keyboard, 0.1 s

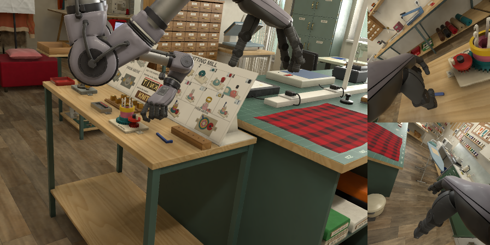R 168 107 701, 1 100 0, 99 -1 13, 96, tips 15 -12 123, 26 105 124, 5 106 125, -16 106 122, -40 102 103. L -65 437 1211, 1 100 0, 63 0 78, 23, tips 15 -20 109, 23 -73 110, 5 -43 74, -11 -40 66, -27 -38 59. Base. Camera 496, 3 33 94, 100 -9 0

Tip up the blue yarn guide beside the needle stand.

L> d9 f10 s8 e2 x12 thumb 0 -3 0
